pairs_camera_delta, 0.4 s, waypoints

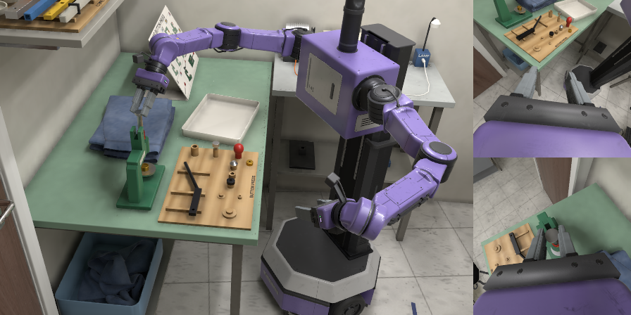R -293 -142 1503, -33 93 -13, -91 -28 32, 27. L 187 129 1249, -44 -1 90, 88 -22 43, 57. Base. Camera 1027, 3 -82 -58

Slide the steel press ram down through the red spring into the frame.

R: position x=-2 y=+1 z=+2 rotation rx=-0.1 ry=+0.2 rz=-0.4 grip=-26 | L: position x=+0 y=+1 z=+0 | base forward=+0 left=+0 turn_left=+0.0
